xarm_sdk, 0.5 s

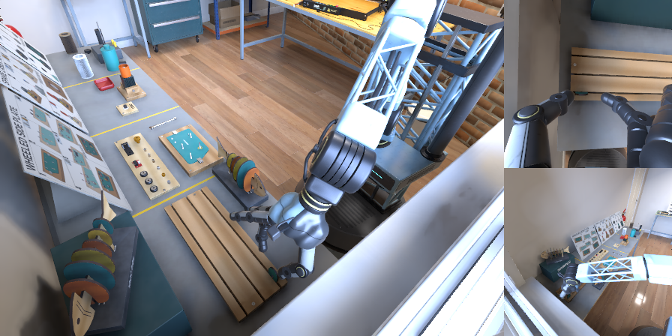R 778 302 864, 36 -5 -93, 9 -99 10, 47, tips 0 -36 176, 30 125 156, 0 34 178, -30 124 158. Camera 985 522 1439, -38 -60 -71, -86 52 2
arm.set_servo_cartesian([777.8, 301.6, 864.2, 174.2, -20.7, 7.5])
arm.set_gripper_position(263)
arm.move_thumb(0.0, -36.5, 175.7)
arm.move_index(30.3, 125.0, 156.5)
arm.move_middle(0.0, 34.0, 178.2)
arm.move_ring(-30.3, 123.8, 157.9)

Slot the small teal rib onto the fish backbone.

arm.set_servo_cartesian([777.7, 302.6, 851.3, 174.4, -21.3, 7.3])
arm.set_gripper_position(262)
arm.move_thumb(0.0, -36.0, 176.4)
arm.move_middle(0.0, 34.2, 178.5)
arm.move_ring(-30.3, 124.5, 157.2)
